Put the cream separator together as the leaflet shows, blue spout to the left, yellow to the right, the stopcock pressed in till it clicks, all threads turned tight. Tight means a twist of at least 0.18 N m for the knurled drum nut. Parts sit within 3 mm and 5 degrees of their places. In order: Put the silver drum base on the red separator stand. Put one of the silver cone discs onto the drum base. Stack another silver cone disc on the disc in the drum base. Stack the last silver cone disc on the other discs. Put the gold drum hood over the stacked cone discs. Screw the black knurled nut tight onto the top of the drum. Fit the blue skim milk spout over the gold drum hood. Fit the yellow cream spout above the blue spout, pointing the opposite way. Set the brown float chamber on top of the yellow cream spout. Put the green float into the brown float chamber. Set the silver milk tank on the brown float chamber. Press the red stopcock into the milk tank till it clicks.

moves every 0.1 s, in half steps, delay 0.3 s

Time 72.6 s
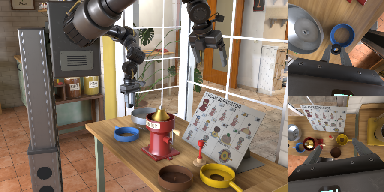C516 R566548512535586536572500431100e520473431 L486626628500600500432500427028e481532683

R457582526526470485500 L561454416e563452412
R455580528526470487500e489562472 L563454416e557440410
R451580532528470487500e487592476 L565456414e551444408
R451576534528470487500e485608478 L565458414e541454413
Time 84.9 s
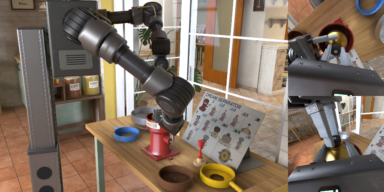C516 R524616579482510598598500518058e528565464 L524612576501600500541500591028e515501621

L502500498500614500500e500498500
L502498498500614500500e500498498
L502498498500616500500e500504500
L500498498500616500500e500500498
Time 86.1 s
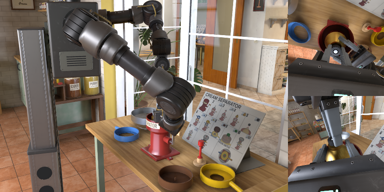C516 R523616579482510598598498518058e528565464 L524612576500600500544500410028e515499620

hold
hold
L498498498500496500515
L498498498500492500500
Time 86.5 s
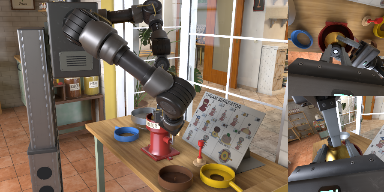C516 R523616579482510598598498518058e528565464 L524612576500600500536500407028e515499620

L500498498500476500500
L504500502502454500500
L504502502500424500500
L502502500500398500500
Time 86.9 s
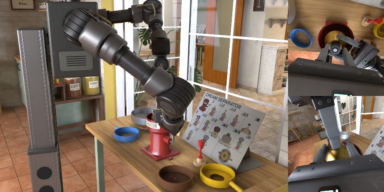C516 R523616579482510598598500518058e528565464 L524611576500600500539500408043e515499620

L502502502500384500500
L502502502500380500500
L504502500500380500500
L504502500500380500500
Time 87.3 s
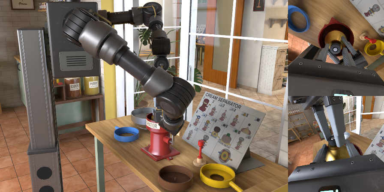C516 R523616579482510598598500518058e528565464 L524611576500600500588500452043e515503623

L504502500500380500500
L502502500500380500500e500524514
L502502500500382500500
L502502502500380500500
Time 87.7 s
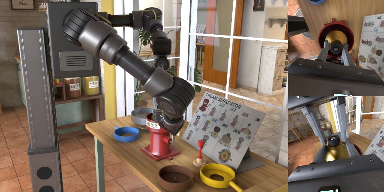C516 R523616579482510598598500518058e528565464 L524611576500600500594500533043e515509626

L502502502500380500500
L504502502500382500500e498522508
L504502500500380500500
L504500500500380500500e500506500
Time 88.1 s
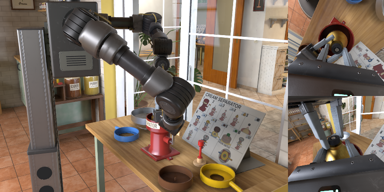C516 R523616579482510598598500518058e528565464 L524612576500600500549500587043e515513628

L502502500500380500500e500500500
L502502500500380500500
L502502500500380500500e500500500
L504500502500382500500e500496500
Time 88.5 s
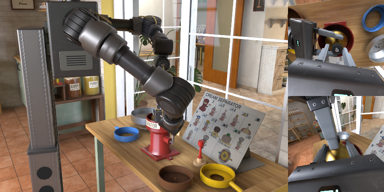C516 R523616579482510598598500518058e528565465 L524611576500600500470500595043e514517630

L504500502500380500500e500500500
L502502500500380500500e500502500
L502502500500380500500e500502500
L502502500500386500500e500500500
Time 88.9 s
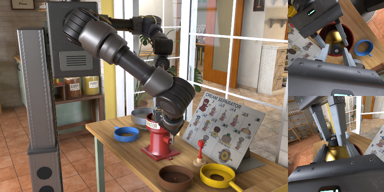C516 R523616579482510598598500518058e528565464 L524611576500600500409500542043e514517630

L504502500500410500500e500492498
L502504502500442502460
L502504502500470502460
L502504502500494500460
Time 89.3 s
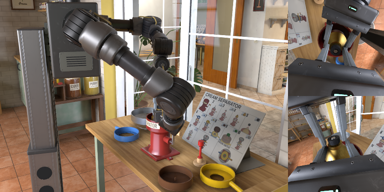C516 R523616579482510598598500518058e528565464 L524612576501600500407501464043e514517630

L504502500500538500461
L502500498498584500500e504478492
L502500498498610500500
L502500498500616500500
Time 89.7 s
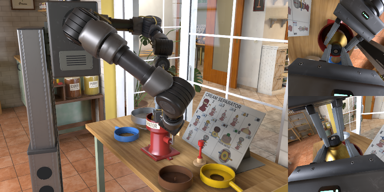C516 R523616579482510598598499518058e528565465 L524612576500600501414500449030e514517630

L504500498500616502500
L504500500500614504500e502474486
L504500500500614504500
L504500500500616502500
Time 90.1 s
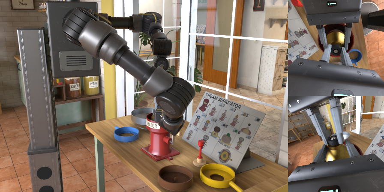C516 R524616579482510598598501518058e528565464 L524612576501600501402501520030e515513628

L504500500500616502500e501468484
L504500502500614502500
L504500500500616500500
L506500500500614500500
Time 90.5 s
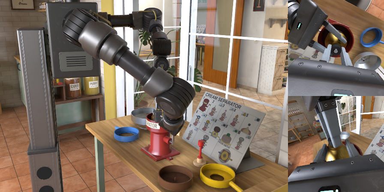C516 R524616579482510598598500518058e528565464 L524612576500600500446500584030e515508625

L506500500500616500500e499472480
L506500500500614500500e500488492
L506498498498614500500
L506498498498616502500e500504502
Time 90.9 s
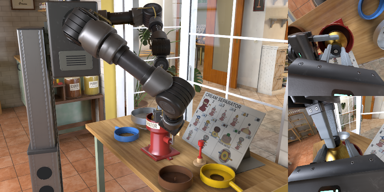C516 R524616579482510598598500518058e528565464 L523612576500600501522499597030e515503622

L504498498498614502500
L504498496498614500500e500502500
L504498496498614500500e500502498
L502498496498616502500
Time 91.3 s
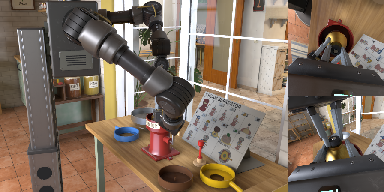C516 R524616579482510598598500518058e528565464 L524612577500600501585500552030e515501621

L502498496498616502500e498498502
L502498496498614502500e498500502
L500498496500614502500e500506506
L502498498500610502500
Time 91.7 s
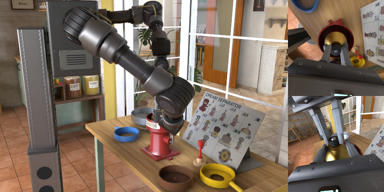C516 R524616579482510598598500518058e528565464 L524612577501600501594500467030e515500620

L502498498500586502500
L500498498500558502500
L500498498500528502500
hold
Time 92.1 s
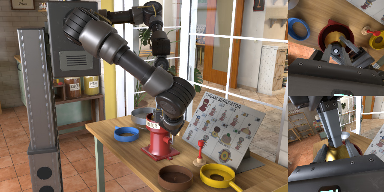C516 R524616579482510598598500518058e528565464 L524612576501600500553500416028e515501621

hold
L500498498498498502514
L500498498498492502500
L500498498500476502500
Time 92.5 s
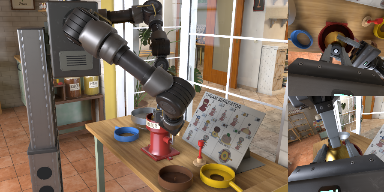C516 R524616579482509598598500518058e528565464 L524612576501600501537500407028e515499619

L502500502500454502500
L504502502500424502500
L504502502500398500500
L502502500500384500500
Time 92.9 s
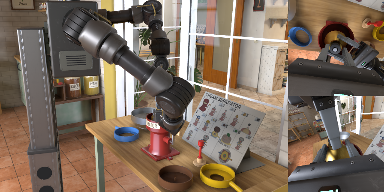C516 R523616579482510598598499518058e528565465 L524612576501600500546500411042e515500620

L502500500500382500500
L504502500500382500500
L504502502500380500500
L502502502500380500500e498522514
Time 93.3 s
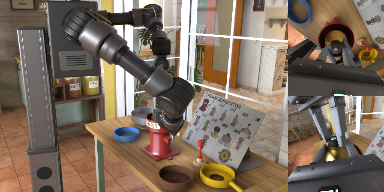C516 R523616579482510598598499518058e528565465 L524612576500600500593500462042e515504623

L502500500500380500500
L502502500500382500500
L504502500500380500500
L504502502500382500500
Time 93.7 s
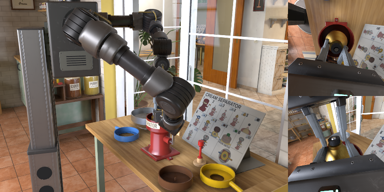C516 R523616580482510598598499518058e528565465 L524612576500600500590500543042e515510627

L504502500500380500500
L502502500500380500500
L502502500500380500500e500506500
L502502500500382500500e500494500
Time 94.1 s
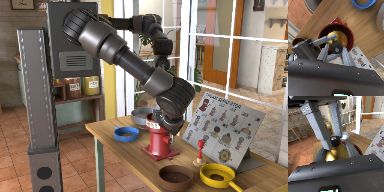C516 R523616580482510598598499518058e528565464 L524612576500600500530500595042e514515629

L504500500500382500500e500494500
L502502500500380500500e500496498
L504502502500382500500
L502502500500382502500e500500500
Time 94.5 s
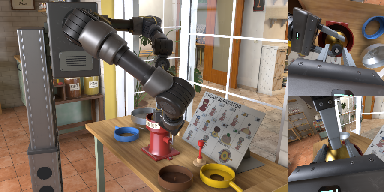C516 R523616580482510598598499518058e528565464 L524612576500600500450500587042e514517630

L502502500500382502500e500498500
L502500500500380500500
L504500500500380500500e500496500
L502504502500380500500e500500500
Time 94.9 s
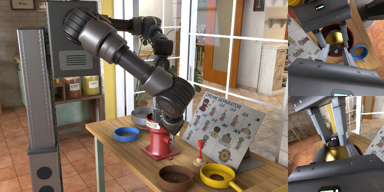C516 R523616580482510598598499518058e528565465 L524612576500600500401500513042e514517630

L504500502500386500500
L502500500500412500500e500502500
L502502502500442502460e502488496
L502500500500468500460
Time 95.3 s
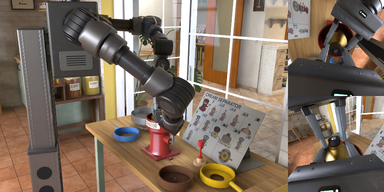C516 R523616580482510598598499518058e528565465 L524612576500600500423500436042e514518630

L502502500500492500460
L500502496498540500500
R502524494 L502502498498584502500e504480492
L502502498500610502500
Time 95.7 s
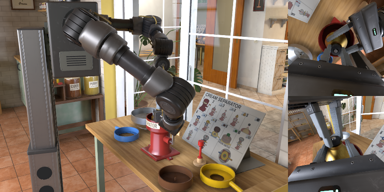C516 R523616579482509598598499518058e528565465 L524612577501600501444501417030e514517630

L502502496500618502500
L502502498500618502500e504474488
L502500498500616502500
L502500500500614502500
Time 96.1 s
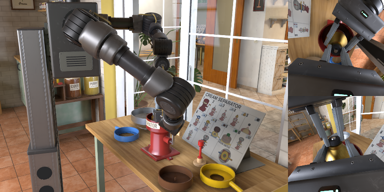C516 R523616580482510598598500518058e528565464 L524612576501600500409501460030e515514629

L502500500500614502500e501472484
L502500500500616502500
L504500500500616502500
L504500500500616502500
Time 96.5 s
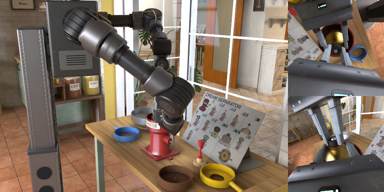C516 R524616579482510598598500518058e528565465 L524612576501600500407501537030e515509626

L504500500500616500500e499470480
L506500500500616500500
L506500500500614500500e500490492
L506500498500614500500
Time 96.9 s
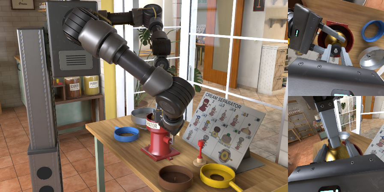C516 R524616579482510598598500518058e528565464 L523612576500600500471500596030e515502622

L506500498498616500500e500508504
L506500498498616500500
L504500498498616500500e500504508
L504500496498616500500
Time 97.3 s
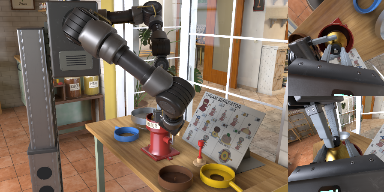C516 R524616579482510598598500518058e528565464 L524612577500600501539499592030e515501620

L504500496498614502500e500504500
L504500496498614502500e500500502
L502500496498614502500e500508504
L502500496498616502500e500504500
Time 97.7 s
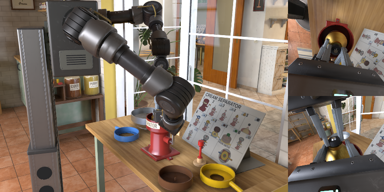C516 R524616579482510598598500518058e528565465 L524612577501600501593499536029e515501620

L502498496500610502500
L502498496498588502500e498496500
L500500498500562502500e500510506
L500498500498534500500
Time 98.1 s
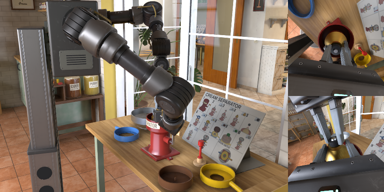C516 R524616579483510598598500517058e528565464 L524612576500600500592500460029e515501621

hold
hold
hold
R502524490494498500538 L502498500500502502500
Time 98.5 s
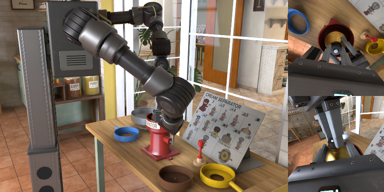C516 R523616580483510598598500517058e528565465 L524612576501600500572500431029e515502621

hold
hold
hold
R500502500498500498500
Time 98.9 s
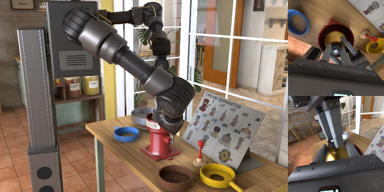C516 R523616580483510598598500518059e528565465 L524612576500600500572500431029e515502621

hold
L498498498500500498521
L498498498500500500500
hold
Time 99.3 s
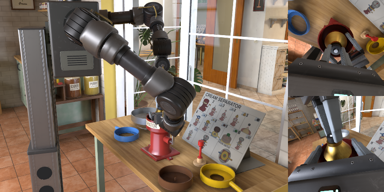C516 R524619579482513598598500518096e528565464 L524612576500600500571500430029e515502621

hold
hold
L500502502
R500500496 L500498502
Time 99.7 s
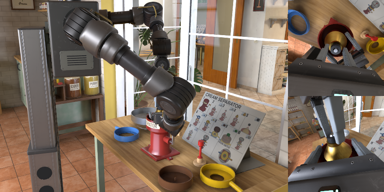C516 R524619579482513598598500518096e528565465 L524612576500600500571500430050e515501621

R505496472 L500480500
R510494444498498500500 L500460500
R513492419494494498500 L500452498
R515492409488488496500 L498458498500494500500
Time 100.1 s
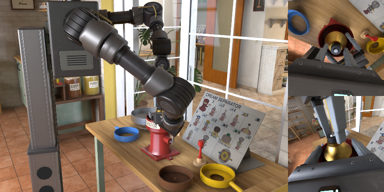C516 R524619577482513598598500518096e528564463 L524611576500600500571500430050e515500622

R515494411480482495500e526424455 L498476498500462500500
R515500421474476493500e535414475 L500492502500426500500
R520506429470472491500e529422483 L500502502500404500500
R522510431470470489500e524434491 L502502504500400500500
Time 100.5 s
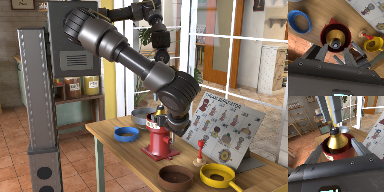C516 R526617562478519596597500523096e529558454 L524603576500600500574500432050e514495623

R526512429470468487500e520440495 L500500500500398500500
R528514429471470485500e524444511 L498500498500398500500
R534516431471470485500e523450517 L498500498500398500500
R538518435471470483500e521458523 L498500502500404500500
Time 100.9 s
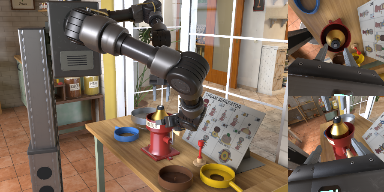C516 R530619547463539584591500540096e534543449 L524603576500600500600500490050e514498625

R540520439473470483500e519468529 L492492508500434500500
R542522441473470481460e519474535 L481486517500462500500
R544524440475470479460e519476541 L459506529500474500500
R546524442475470477460e518482543 L441534540500470500482
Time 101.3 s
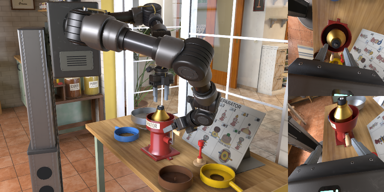C516 R537622533453558567581500558096e538533451 L524602576500600500584500555050e514502628

R552526444477470475460e516486545 L432558546500466500500
R552530450477472475463e514496546 L434568546500464500500
R556530450479470475500e512500548 L436576546500462500500
R556530452481470475500e508506544 L435578544500462500500
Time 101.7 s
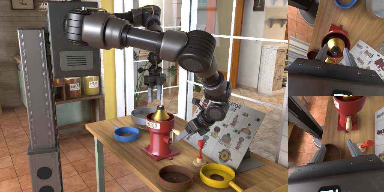C516 R546626521451574546568500573061e542528458 L515605582500600500570500571042e513504634

R558532452483470473500e507512540 L435580544500460500500
R559534456483472471500e507514536 L437580542500460500500
R561534460485472470500e503516532 L441580540500462500500
R561536462485470471500e497520526 L441582540500462500500
